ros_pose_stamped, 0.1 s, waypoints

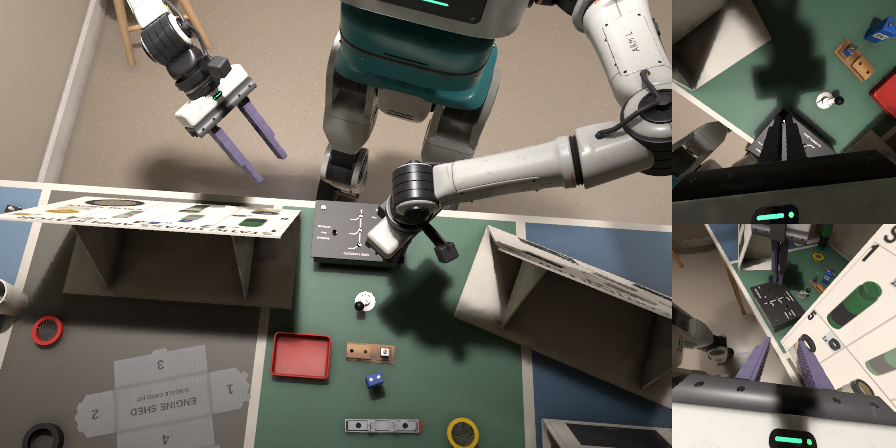R 378 -178 125, 26 64 -72, 93 -38 0, 50. L 440 81 59, 0 -1 -100, 89 -46 0, 8. Base. Camera 785 84 1023, -35 -12 -93, -31 95 0
right_pose: {position: {x: 0.3779, y: -0.1780, z: 0.1254}, orientation: {x: -0.770, y: -0.517, z: -0.311, w: 0.210}}
right_gripper: {position: 0.0503}
left_pose: {position: {x: 0.4401, y: 0.0814, z: 0.0593}, orientation: {x: 0.853, y: 0.522, z: -0.001, w: 0.002}}
left_gripper: {position: 0.0077}
base: {forward: 0.0000, left: 0.0000, turn_left: 0.000}

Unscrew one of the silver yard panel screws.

right_pose: {position: {x: 0.3777, y: -0.1777, z: 0.1250}, orientation: {x: -0.772, y: -0.513, z: -0.312, w: 0.208}}
left_pose: {position: {x: 0.4403, y: 0.0814, z: 0.0591}, orientation: {x: 0.719, y: 0.695, z: 0.000, w: 0.001}}
left_gripper: {position: 0.0157}
